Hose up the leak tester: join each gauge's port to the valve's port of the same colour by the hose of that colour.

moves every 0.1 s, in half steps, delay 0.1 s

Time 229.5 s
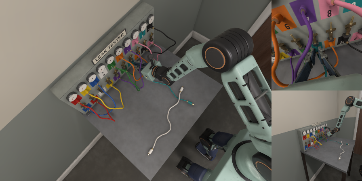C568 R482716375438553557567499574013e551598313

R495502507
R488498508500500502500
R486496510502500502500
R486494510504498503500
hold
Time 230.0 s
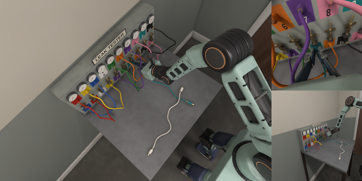C568 R482717376438554557568500574013e551598313

R486494510
hold
R487494508
R496494501
R503494492
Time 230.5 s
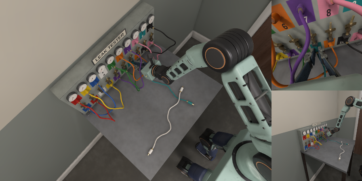C568 R482717376438554557567499574013e551598313

R504500490500500500500
R501508494
R496506501
R493504507
R488498508
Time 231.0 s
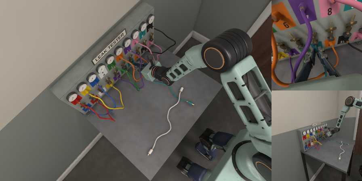C568 R482717376438554557567499574013e551598313

R486496510502500502500
R486494510
R486494510
hold
hold
R496494499
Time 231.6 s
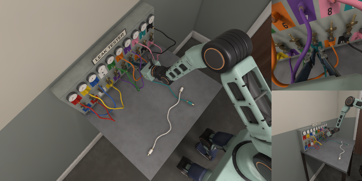C568 R481717376438554557567500574013e551599313

R505494493502500502500
R507500495495500493500
R507504505488500486500
R499500508490500488500
R495500507495500495500
